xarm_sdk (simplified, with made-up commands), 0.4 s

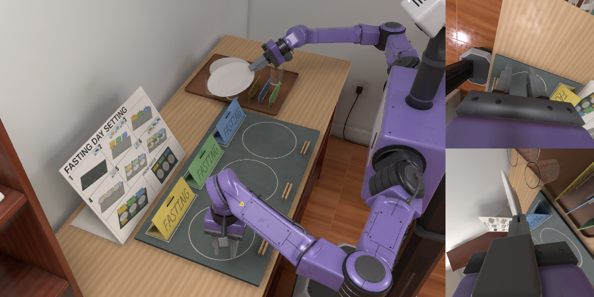R 601 -347 174, 68 51 -53, -42 -32 -85, 4. L 427 447 163, -4 10 -99, 99 11 -3, 32. Base. Camera 228 1014 1094, 25 -68 -69, -94 -34 0
right.set_servo_cartesian([601.4, -347.5, 174.2, -122.2, -0.2, -52.9])
right.set_gripper_position(32)
left.set_servo_cartesian([426.7, 447.5, 163.4, -178.0, -6.0, 96.0])
left.set_gripper_position(292)
base.move(0.0, 0.0, 0.0)

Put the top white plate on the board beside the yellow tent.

right.set_servo_cartesian([575.6, -223.7, 180.7, -121.3, -0.4, -41.6])
right.set_gripper_position(0)
left.set_servo_cartesian([426.4, 447.7, 163.6, -178.1, -6.0, 96.1])
